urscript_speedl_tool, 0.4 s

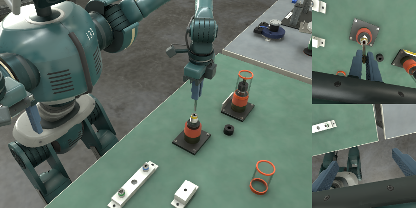R -276 425 380, 0 100 0, -60 0 -80, 110. L 121 564 710, 0 100 0, 51 0 86, 9. Base. Camera 767, 0 65 76, 100 0 0

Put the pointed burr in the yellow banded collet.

speedl(in_tool([0.000, 0.000, 0.000, 0.00, 0.00, 0.00]), a=5) # right
rq_move(0) # right
speedl(in_tool([0.000, 0.000, 0.032, 0.01, 0.01, 0.00]), a=5) # left
rq_move(255) # left
set_base([0.000, 0.000, 0.000])
